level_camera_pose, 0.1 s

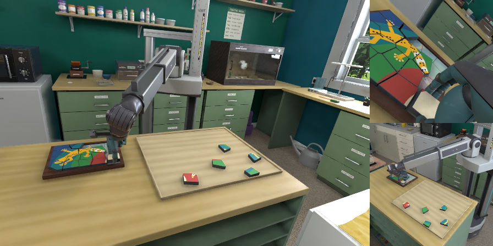R -241 451 693, 0 100 0, -45 -1 89, 36, tips 16 19 121, 24 70 123, 6 70 123, -8 28 64, -17 31 56. Base. Camera 490, 4 38 92, 100 -9 0
R440613423500600500455499589036t500500500i500500500m500500500r500500500l500500500 B500500500

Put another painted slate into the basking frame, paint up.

R439613423500600500455499589021t500512497i500494499m500493498r500500498l501500501
